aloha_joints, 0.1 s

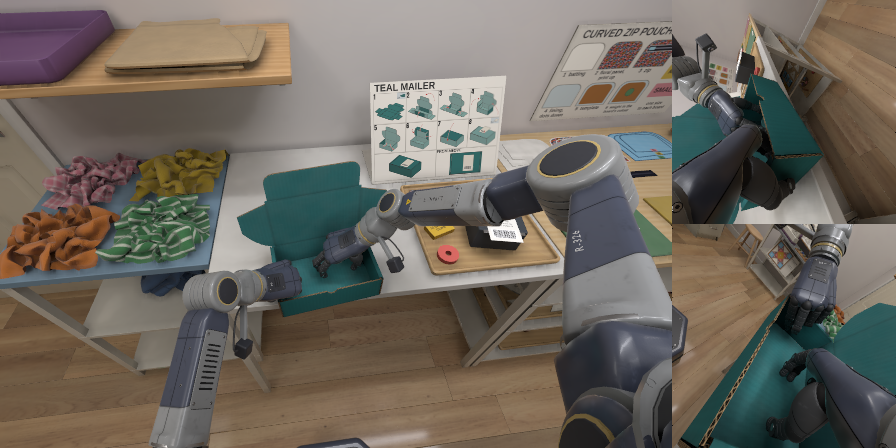R joints 22 85 -133 63 -17 34 77, 526 -68 838, 14 3 -99, -7 100 2, 59, tips 13 9 124, 23 83 125, 6 83 125, -10 41 65, -21 40 59. L joints -16 7 7 97 26 -68 -84, 479 69 850, 48 12 -87, -17 99 4, 4, tips 13 -29 123, 24 -48 125, 6 -49 123, -10 -43 54, -22 -42 50. Torso joints 629. Base. Head -7 49. Camera 102 -10 1489, 66 -8 -75, -12 -99 0
[-0.280, 0.115, 0.120, 1.696, 0.453, -1.192, -1.466, 0.04, 0.013, -0.029, 0.123, 0.024, -0.048, 0.125, 0.006, -0.049, 0.123, -0.010, -0.043, 0.054, -0.022, -0.042, 0.050, 0.382, 1.489, -2.325, 1.104, -0.292, 0.590, 1.347, 0.62, 0.013, 0.009, 0.124, 0.023, 0.083, 0.125, 0.006, 0.083, 0.125, -0.010, 0.041, 0.065, -0.021, 0.040, 0.059, 0.629, 0.000, 0.000, 0.000, -0.120, 0.849]

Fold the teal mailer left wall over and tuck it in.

[-0.275, 0.114, 0.124, 1.638, 0.463, -1.169, -1.495, 0.00, 0.017, -0.044, 0.119, 0.021, -0.041, 0.122, 0.006, -0.046, 0.122, -0.010, -0.043, 0.056, -0.021, -0.041, 0.052, 0.380, 1.450, -2.320, 1.066, -0.297, 0.608, 1.318, 0.60, 0.015, 0.011, 0.125, 0.024, 0.083, 0.126, 0.006, 0.083, 0.125, -0.010, 0.041, 0.065, -0.021, 0.040, 0.059, 0.627, 0.000, 0.000, 0.000, -0.117, 0.848]
